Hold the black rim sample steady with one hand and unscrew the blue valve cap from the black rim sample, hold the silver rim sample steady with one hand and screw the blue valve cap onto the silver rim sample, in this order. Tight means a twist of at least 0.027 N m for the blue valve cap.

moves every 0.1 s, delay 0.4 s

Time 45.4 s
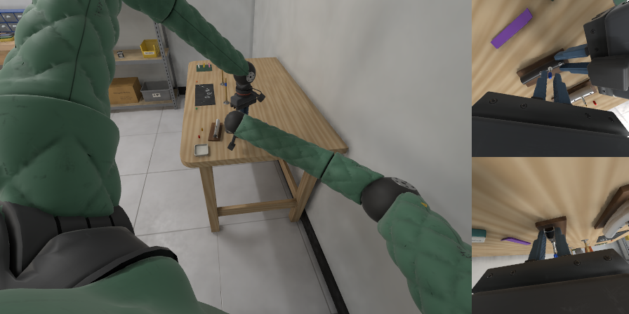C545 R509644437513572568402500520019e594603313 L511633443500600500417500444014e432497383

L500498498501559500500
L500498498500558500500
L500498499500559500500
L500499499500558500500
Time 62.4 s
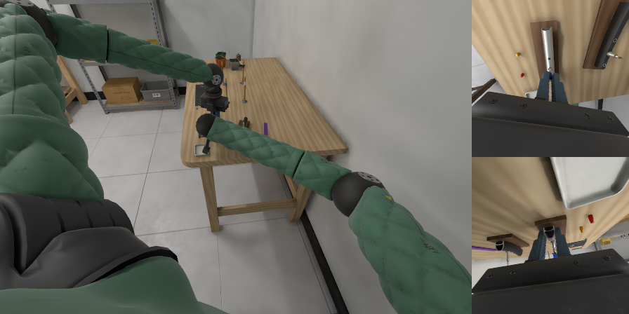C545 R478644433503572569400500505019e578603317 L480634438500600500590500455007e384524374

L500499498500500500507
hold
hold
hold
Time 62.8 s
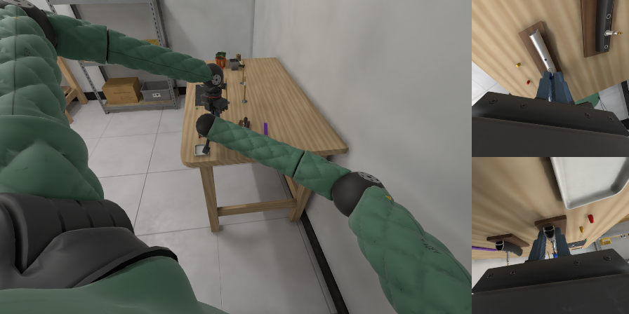C545 R478644433503572569400500505019e578603317 L480634439500600500578500437007e384525375

L500498499500496500500
L500497499500477500500e514487505
L500497499501455500500
L501496499501444500500
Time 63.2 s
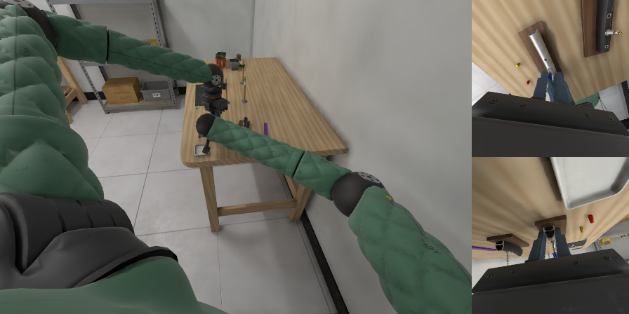C545 R478644433503572569400500505019e578603317 L480634438500600500577500437014e384525375

L500498498500442500500
L500498498500441500500
L500498498500441500500
L500498498500442500500
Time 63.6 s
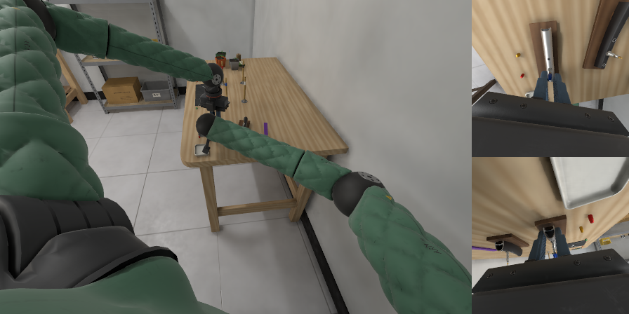C545 R478644433503572569400500505019e578603317 L480633439500600500596500474014e386520375

L500498499500441500500
L500498499500442500500
L500498499500442500500
L500498498500441500500
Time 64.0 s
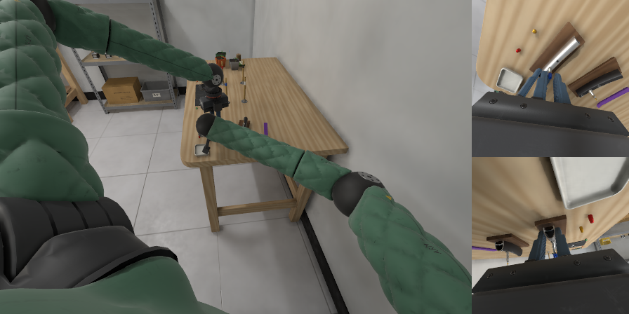C545 R478644433503572569400500505019e578603317 L480634438500600500584500554014e388517375

L501497498500442500500
L500498498500442500500
L500498499500442500500e518489505
L500498499500441500500
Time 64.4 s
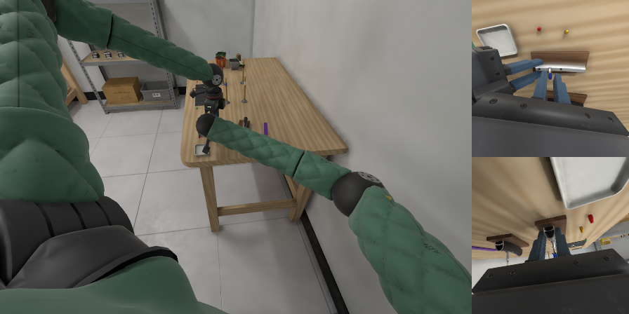C545 R478644433503572569400500505019e578603317 L480634439500600500517500599014e391512375

L500497499500442500500
L500498498500443500500
L500498498500447500500e515495505
L500498499500447500500
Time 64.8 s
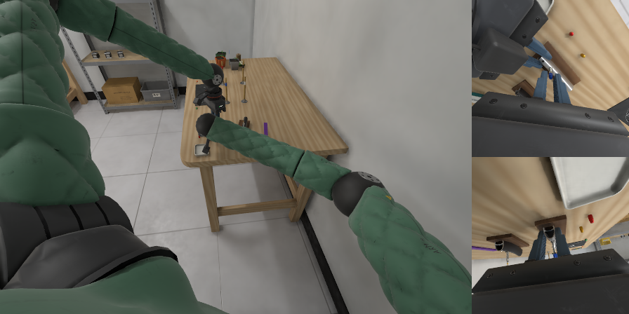C545 R478644433503572569400500505019e578603317 L480633439500600500439500579014e395506375

L500498499500445500500
L501498499501442500500
L501498498501441500500e529485505
L500498498500441500500
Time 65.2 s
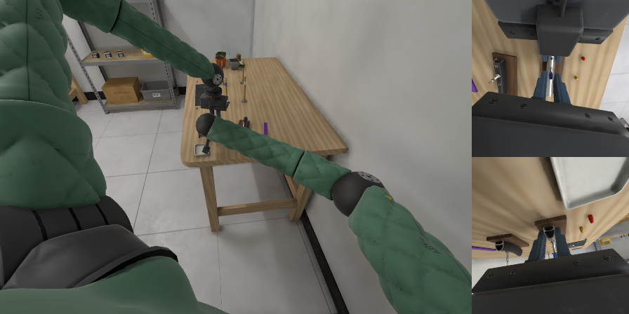C545 R478644433503572569400500505019e577603317 L480633438500600500401500512014e401500375

L500497498500442500500e533485504
L500498498500441500500
L501497499500442500500e539486504
L500498499500458500500
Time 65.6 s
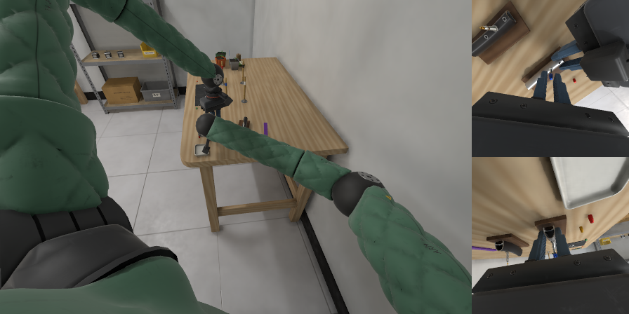C545 R478644433503572569400500505019e577603317 L480634438500600500423500436014e409493375

L501498499501481500500
hold
L500498499500500500495
hold
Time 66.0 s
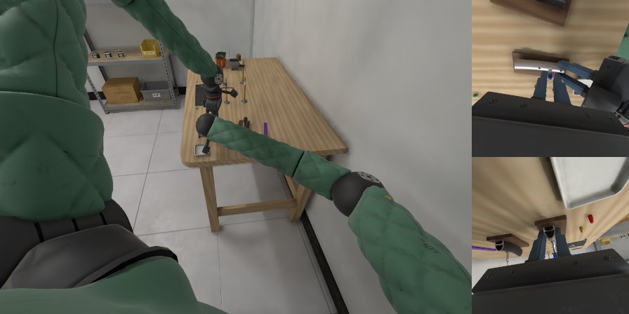C545 R478644433503572569400500505019e577603317 L480633439500600499499499400014e425482374

L500498498500501500495
L500498498501500500497
hold
L500498499500500500500
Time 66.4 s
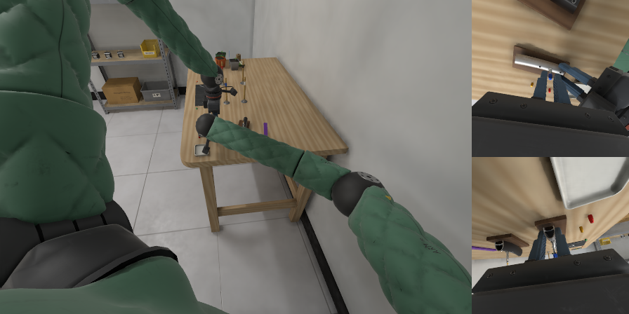C545 R478644433503572569400500505019e577603317 L480634439500600500503500400011e426481374

hold
hold
L500498498500523500500
L501498498500547500500
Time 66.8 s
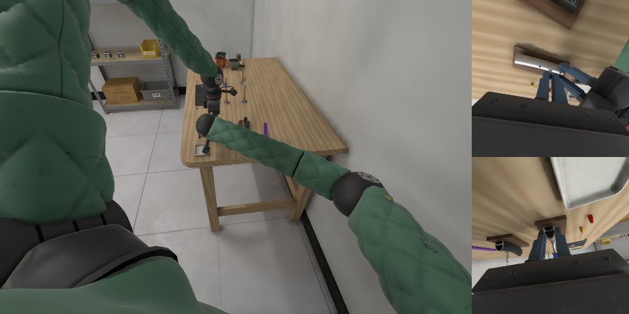C545 R478644433503572569400500505019e577603317 L480634438500600500503500400007e426481374

L500498499500559500500e466532508
L500498499500559500500
L501498499500558500500
L501498499500559500500e474532507
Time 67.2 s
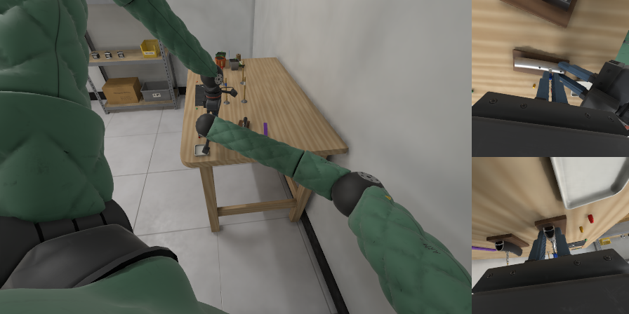C545 R478644433503572569400500505019e577603317 L479634438500600500473500404007e419485374

L501498499501559500500
L501498499501558500500
L501498499500558500500e485527505
L501498499499559500500
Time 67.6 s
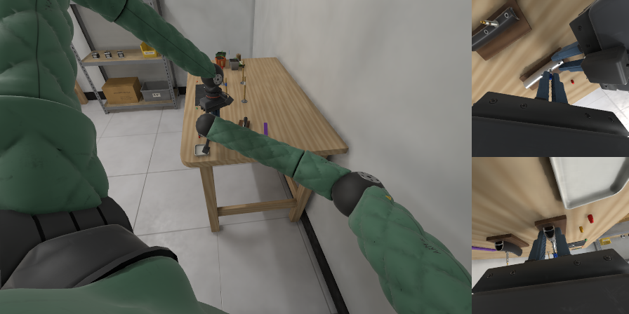C545 R478644433503572569400500505019e577603317 L480634438500600499410499456007e407495375

L501498499500558500500
L501498499500559499500
L501498499500558499500
L501498499500558500500
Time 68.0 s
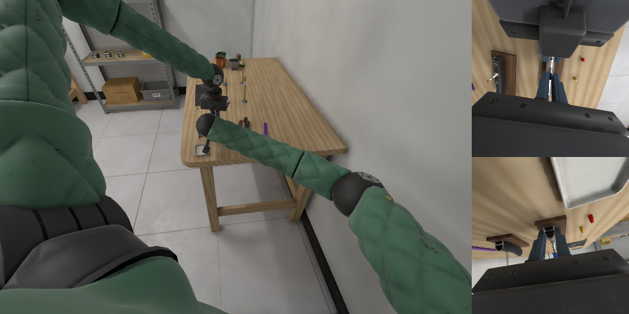C545 R478644433503572569400500505019e578603317 L480633438499600500407499537007e398503375

L501498498500559500500
L501498498500559500500
L501498498500558500500
L501498498500559500500
